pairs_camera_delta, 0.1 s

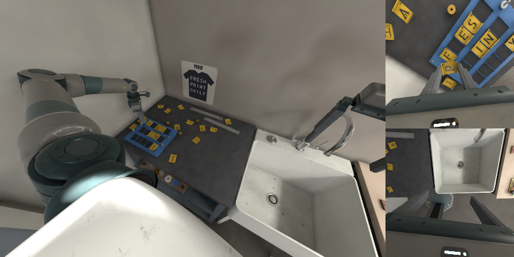R 392 59 340, 0 67 75, 78 47 -42, 128. L -353 -68 913, 0 66 75, 29 72 -63, 48. Base. Head 39 48. Camera 709, 0 -66 -75

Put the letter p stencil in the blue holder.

R: position x=+0 y=+0 z=+0 | L: position x=-6 y=+23 z=-20 rotation rx=-0.6 ry=+14.3 rz=+16.0 grip=-4 | base forward=+0 left=+0 turn_left=+0.0
